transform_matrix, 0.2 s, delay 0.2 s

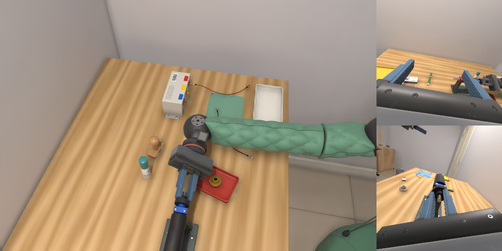R 858 -69 126, 18 98 0, 85 -15 50, 19. L 757 339 322, 93 -32 -17, -32 -95 3, 110. Camera 835 228 823, 2 -60 -80, -100 -1 -1
right matrix: -0.493 0.852 0.176 0.858 0.090 -0.151 0.984 -0.069 0.865 0.502 -0.002 0.126; gripper: 0.019
left matrix: 0.172 -0.323 0.931 0.757 -0.028 -0.946 -0.323 0.339 0.985 0.030 -0.171 0.322; gripper: 0.110

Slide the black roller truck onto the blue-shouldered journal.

right matrix: -0.494 0.852 0.176 0.858 0.090 -0.151 0.984 -0.067 0.865 0.502 -0.002 0.127; gripper: 0.001
left matrix: 0.171 -0.322 0.931 0.758 -0.028 -0.946 -0.322 0.341 0.985 0.029 -0.171 0.321
